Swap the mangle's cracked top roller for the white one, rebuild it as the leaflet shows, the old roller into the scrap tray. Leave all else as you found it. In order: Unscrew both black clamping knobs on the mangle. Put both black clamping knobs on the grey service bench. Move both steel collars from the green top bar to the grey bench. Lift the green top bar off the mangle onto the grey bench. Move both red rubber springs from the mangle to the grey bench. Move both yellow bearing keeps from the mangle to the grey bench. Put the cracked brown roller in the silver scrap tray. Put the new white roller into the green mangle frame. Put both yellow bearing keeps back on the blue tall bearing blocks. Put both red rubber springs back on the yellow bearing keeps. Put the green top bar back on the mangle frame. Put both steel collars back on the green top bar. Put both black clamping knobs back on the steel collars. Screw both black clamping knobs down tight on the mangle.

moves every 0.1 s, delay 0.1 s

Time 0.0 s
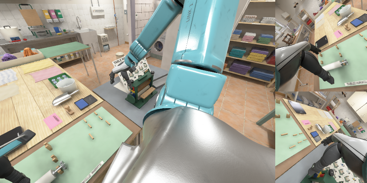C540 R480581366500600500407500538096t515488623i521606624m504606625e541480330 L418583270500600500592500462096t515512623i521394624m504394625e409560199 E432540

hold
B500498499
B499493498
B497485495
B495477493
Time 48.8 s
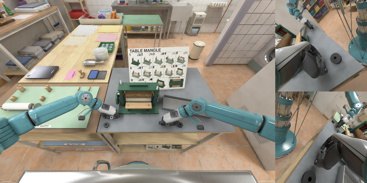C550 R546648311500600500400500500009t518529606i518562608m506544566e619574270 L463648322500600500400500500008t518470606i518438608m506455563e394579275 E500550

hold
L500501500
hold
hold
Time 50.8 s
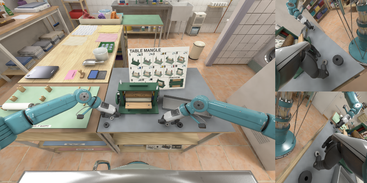C550 R546639312500600501400500501020t517523606i517572607m506544574e621570269 L463639322500600500400500500020t517477607i517429608m506456574e391576275 E500550

R492459507500516500500 L500462500e490482503
R490456508500522500500 L500461500
R489451510500524500500 L500461500
R488449511499525501500 L500462500
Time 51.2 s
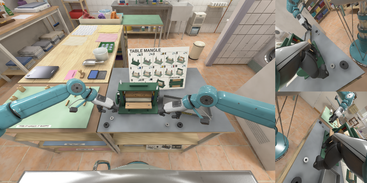C550 R542620315501600501404501530019t517523606i517571608m506544574e624564270 L463623322500600500400500500020t517477606i517429608m506456574e388569276 E500550

R487448511499525501500 L500462500
R487448510500526500500e496487516 L500461500
R488449511500526500500 L500461500
R486452512500526500500 L500462500
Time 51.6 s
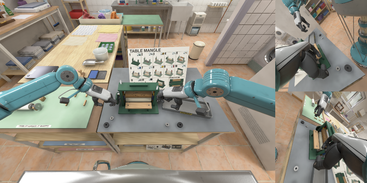C550 R537598320501600501422500563019t517523606i517571608m506544574e622559276 L463606322500600500400500500020t517477606i517429608m506456574e386563278 E500550

R483458515500526500500 L500462500
R475470522500527501500 L500461501
R468484529499527501500 L498464502501500500500
R463496533499526500500 L489476511503500500500
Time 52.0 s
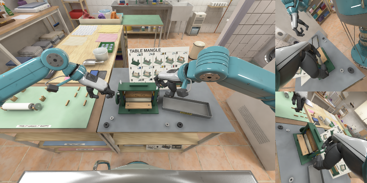C550 R527585329500600500452500588019t517523606i517571608m506544574e608557292 L463590322500600501400500500020t517477606i517429608m506456574e386557280 E500550

R460503535500525499500 L478490521506500499500
R460506534501524499500 L471503527508500500500e492495492
R463506532501522500500 L471510528509499500500
R471505526501518500500 L476510523508499500500
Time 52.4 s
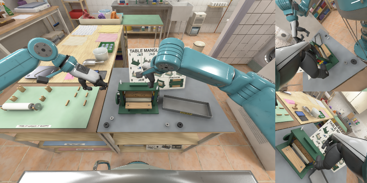C550 R511586343500600500485501599019t517523606i517571608m506544574e584558304 L452589333500599511400500500020t517477606i517429608m506456574e383555278 E500550

R479505519501513500500 L483508516506500500500
R487504512501509500500 L490505511504500500500
R492503507500505500500 L494503506
L498502503501500501500
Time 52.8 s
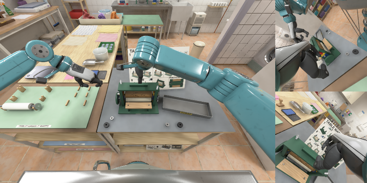C550 R504587349501600500500500600019t517523606i517571608m506544574e573558306 L447592338501599517400501500020t517477606i517429608m506456574e382556276 E500550

L499501501
R500500500
hold
hold
Lt501501501i500499502
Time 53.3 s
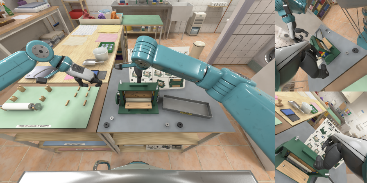C550 R504587349500600500500500600019t517523606i517571608m506544574e573558307 L446592339500598518400500500020t517477607i517429608m506456574e382556276 E500550

Lt501505508i498492510
Lt502518516i498479516
Lt499528516i499472514
Lt500528509i500478507
Lt498519501i501487499
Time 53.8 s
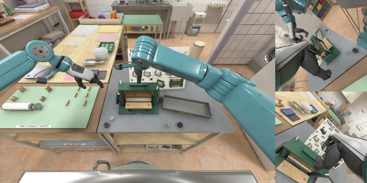C550 R504587349500600500500500600019t517523606i517571608m506544574e573558307 L446592339500598518400500500061t517504625i515399625m506456574e382556276 E500550

Lt498509498
hold
hold
hold
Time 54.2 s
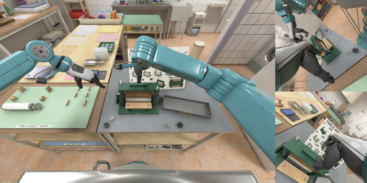C550 R504587349500600500500500600019t517523606i517571608m506544574e573558307 L446592339500598518400500500070t516512623i515399625m506456574e382556276 E500550

Rt500498504i500504506m500500505
Rt501489513i500514514m499502521
Rt501477517i501527516m498523542
Rt501469512i503529509m498555544
Rt499475505i505519503m499554530
